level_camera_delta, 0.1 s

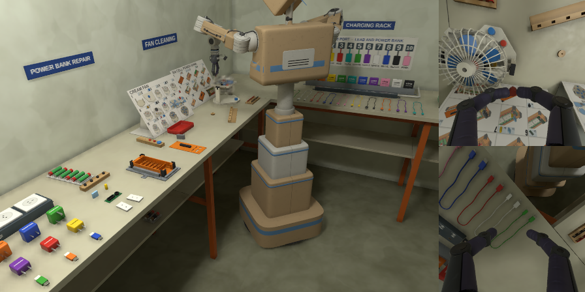R 566 540 2179, 0 100 0, -96 0 -27, 52, tips 0 -35 146, 0 34 147. L -46 527 2120, 0 100 0, -30 0 -95, 10, tips 0 15 129, 0 -11 130. Base. Camera 1587, -2 46 89, 100 4 0

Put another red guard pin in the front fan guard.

R500500500500500500500t500500500i500500500 L550500534499478499490t500497499i500505498 B500500500
